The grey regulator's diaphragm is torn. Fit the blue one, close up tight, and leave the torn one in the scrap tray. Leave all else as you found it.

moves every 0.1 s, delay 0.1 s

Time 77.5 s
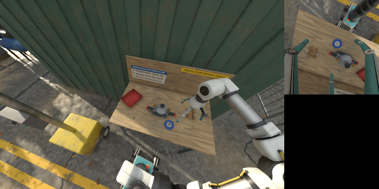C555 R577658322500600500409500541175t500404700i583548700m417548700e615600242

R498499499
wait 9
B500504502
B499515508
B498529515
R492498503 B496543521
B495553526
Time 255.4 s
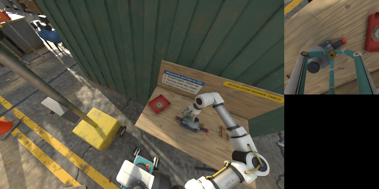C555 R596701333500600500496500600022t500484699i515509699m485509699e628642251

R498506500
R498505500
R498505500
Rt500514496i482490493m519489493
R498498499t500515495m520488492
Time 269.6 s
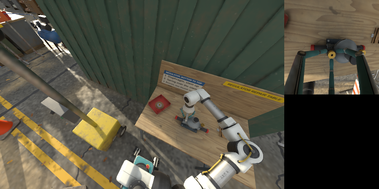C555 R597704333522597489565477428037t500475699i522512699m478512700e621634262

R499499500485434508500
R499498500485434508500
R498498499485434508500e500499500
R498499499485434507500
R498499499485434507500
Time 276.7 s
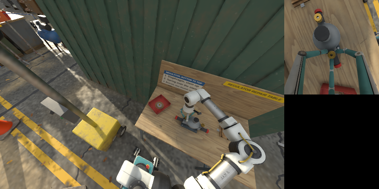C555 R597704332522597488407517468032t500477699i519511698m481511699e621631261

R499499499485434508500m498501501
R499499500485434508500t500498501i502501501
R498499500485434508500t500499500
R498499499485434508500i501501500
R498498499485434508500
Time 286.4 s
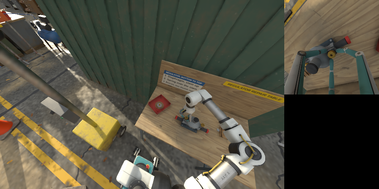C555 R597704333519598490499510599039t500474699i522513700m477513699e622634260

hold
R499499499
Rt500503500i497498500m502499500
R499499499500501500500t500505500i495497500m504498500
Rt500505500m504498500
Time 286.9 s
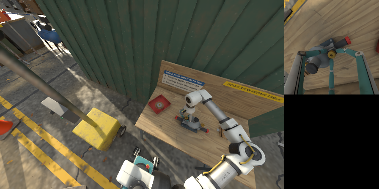C555 R597705333519598490498510599038t500475699i522513700m478513699e622634260

R499498499501502500500t500505500i495497500m504498500
R499498500501503500500t500504500i499499500m504498500
R499498500501505500500t500501500i497498499m502499500
R499499500502508500500t500506498i489494496m508495497
R499499499504517499500t500508497i486493495m510494496
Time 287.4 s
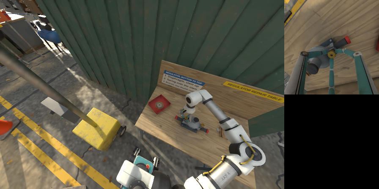C555 R597704333518598490501510600027t500481700i518510700m483510700e623634260

R499499499506528499500t500510497i486493495m511494496
R499498499508545497500t500511496i483492494m512492495
R499499500510558496500t500512496i480491493m514490494e501499498
R499499500512566495500
R499498500512569494500m514489494
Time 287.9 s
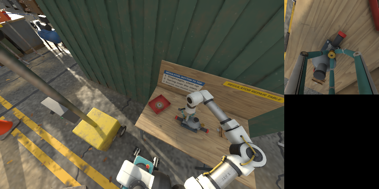C555 R597705332516598491550500586023t500483698i517509699m485510699e623634259

R499498499512570494500t500514495i478491492m517488493
R499498500512570493500t500516494i475489490m519486491
R500498500512570493500t500518494i473488489m522485490e500496499
R500498500512570493500
R500498499512570493500
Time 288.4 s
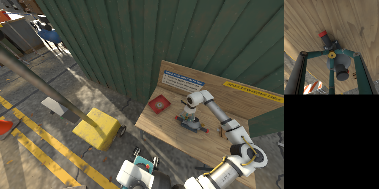C555 R597705333516598492599484496022t500483698i516509699m485509698e624633258

R500499499511570493500
R500499499511570494500
R500499499511569494500
R500499499510562494500
R500499499509553495500m521484491
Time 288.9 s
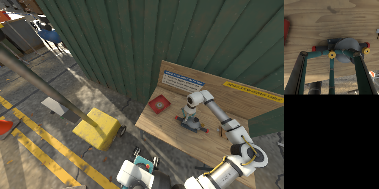C555 R597705333515599492541486410022t500483698i515509699m486509698e624633258

R501498498508542500500
R502498497508534506500e510501483
R503498497508526510500
R503498497508520510500
R502498498505512507500
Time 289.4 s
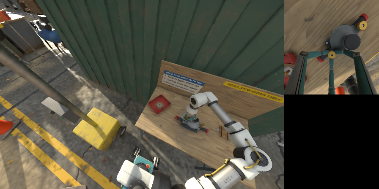C555 R597705333507600496478497403022t500483698i514509699m485508698e626634253

Ri477486490m522487491
R500498499501501501500
hold
hold
R499499499500506500500t500520493i476485489m525486489
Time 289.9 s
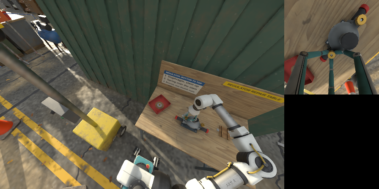C555 R597705333500600500467500406022t500483698i514509699m484508698e629635249

R499499499500513500500t500521493i475484488m526485489
R499499499500518499500i475484488
R499499499500519499500i474484488
R499499499500519499500
R500499499500519500500
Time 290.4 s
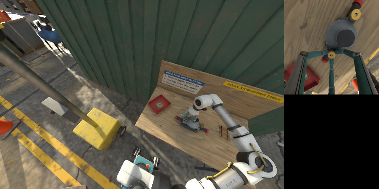C555 R597705333500600500450500413021t500483698i515508699m485509698e629635249

R500499499500519500500i473486488m524483489
R500499499500520500500
R499499499500520500500m524481489
R499499499500520499500e500497499
R499499499500519499500
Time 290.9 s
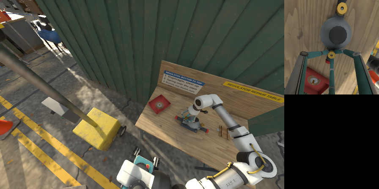C555 R597705333500600500427500432021t500483698i515507699m486510698e629635249

R499499499500518499500i472488488m523480489
R500499499500515500500
R500499499500511500500i471489488m521478489
R500499499500508500500
R499499499500507500500
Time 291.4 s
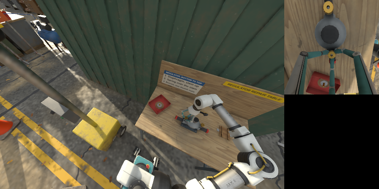C555 R597705333500600500412500452021t500483698i516506699m486510698e628634249

R499499499500507500500i471490487m521477488
R499499499500507500500
R500499499500507499500i470491488m520476488
R500499499500507499500
R499499499500507499500
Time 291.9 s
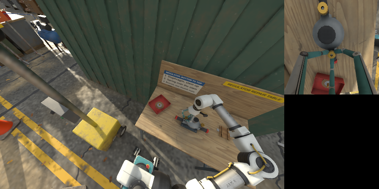C555 R597705333500600500407500463021t500483698i515506699m486510698e628634249

R499499499500507500500t500521492i470492488m520475488
R499499499500499500500
Ri470493488m520474487
hold
hold
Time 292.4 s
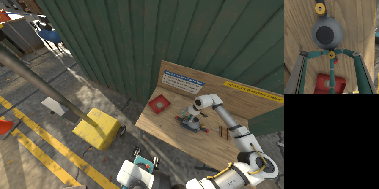C555 R597705333500600500406500465021t500483698i515507699m486510698e628634249

Ri471493489m521475488
Rt500517494i478493491m519483491
R499498500500499500500t500506498i491498497m507492497
R499498499500496500500t500499500i501500500m499500500
R499498499500493500500t500499500i501500500m499500500
R498496499500490499500t500498500i501501500m499500500
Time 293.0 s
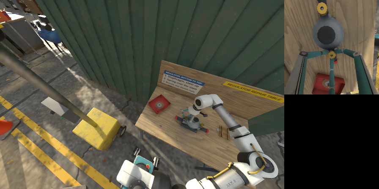C555 R597705333500600500408500461024t500482698i517508699m484511699e628634249

R498491500500492499500t500498500i501501500m499500500
R498484500t500495500i505503500m496502500
R498471498500500500500t500489501i510507500m490505500
R496460495500502500500t500484501i514509500m486508500
R492447488500505500500t500482501i515510501m484509501
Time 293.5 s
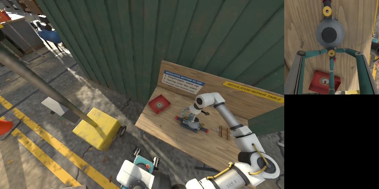C555 R597698332500600500411500454043t500472699i524513699m476514699e628632249

R488441480500509500500t500485500i513508500m487507500
R488447477500509500500t500491500m492504500e499478485
R489461479500507500500i504503500
R493478486499504500500
hold
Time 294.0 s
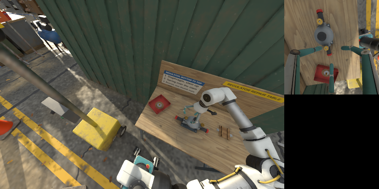C555 R593677325500600501407501464079t500454699i540523700m460523699e627622244

hold
R498498500
hold
hold
hold
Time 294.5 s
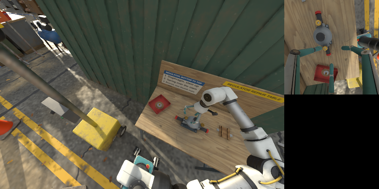C555 R593676324500600500406500465079t500454699i540523700m460523699e627622244

hold
R498499500
hold
hold
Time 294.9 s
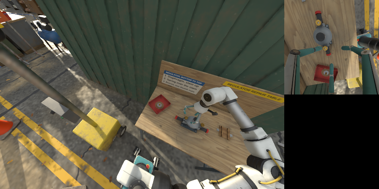C555 R593676324500600500406500465079t500454699i540523700m460523699e627622244

hold
hold
hold
hold
hold
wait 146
done
